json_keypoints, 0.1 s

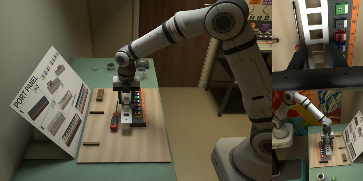R 518 -292 84, 0 0 -100, -100 2 0, 44. Base. Camera 529 409 674, -6 -80 -60, -100 5 3
{"arm": {"points": [518.9, -292.3, 203.9, 550.3, -292.8, 83.8, 486.7, -291.4, 84.0]}, "base": [0.0, 0.0, 0.000]}

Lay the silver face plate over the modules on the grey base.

{"arm": {"points": [482.2, -317.6, 200.7, 508.1, -318.3, 80.5, 454.5, -317.1, 80.9]}}
